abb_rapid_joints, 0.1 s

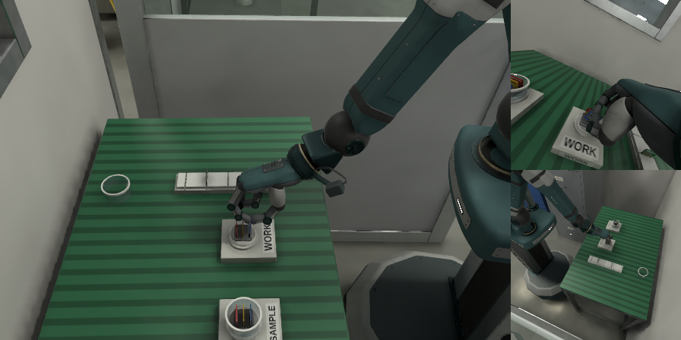R joints -21 19 131 -23 23, 543 216 61, 21 34 -92, 97 4 23, 0, tips 18 38 106, 20 51 108, 6 44 63. Torso joints 517. Base. Camera 455 721 713, 10 -70 -71, -99 -16 1
MoveAbsJ [-21.1,18.8,131.0,-23.4,23.4], vmax, fine, tool0;
g_MoveTo 0.0;
Set_thumb [17.8,38.1,105.7];
Set_index [19.9,50.7,107.7];
Set_middle [6.0,44.3,63.0];
Set_torso [516.7];
Set_base [0.0,0.0,0.0];

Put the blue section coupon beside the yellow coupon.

MoveAbsJ [-21.3,19.0,131.1,-23.7,23.5], vmax, fine, tool0;
Set_thumb [18.0,42.0,103.8];
Set_index [20.3,47.3,105.8];
Set_middle [6.0,44.3,62.9];
